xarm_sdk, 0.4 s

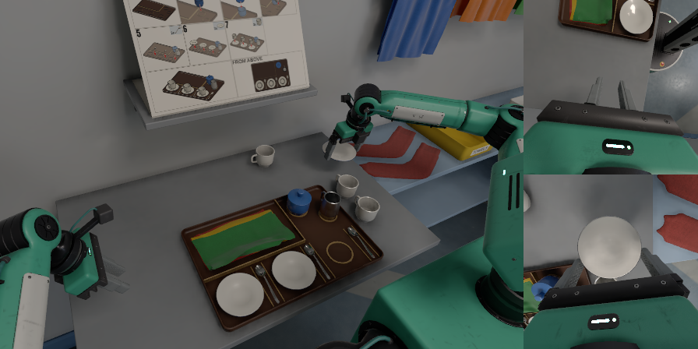R 657 -236 107, 17 0 -99, 0 -100 0, 109. L 444 487 157, 1 -49 -87, -100 0 -1, 30. Base. Camera 0 461 774, 65 -39 -65, -46 -88 8
right.set_servo_cartesian([657.3, -236.3, 106.6, 179.9, -9.9, 0.2])
right.set_gripper_position(845)
left.set_servo_cartesian([443.7, 486.9, 156.5, -179.4, -29.2, -90.1])
left.set_gripper_position(231)
base.move(0.0, 0.0, 0.0)

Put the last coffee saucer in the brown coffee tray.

right.set_servo_cartesian([601.0, -194.8, 118.1, 180.0, -9.7, 0.2])
right.set_gripper_position(811)
left.set_servo_cartesian([443.6, 486.8, 156.2, -179.4, -29.2, -90.1])
base.move(0.0, -0.1, 0.0)
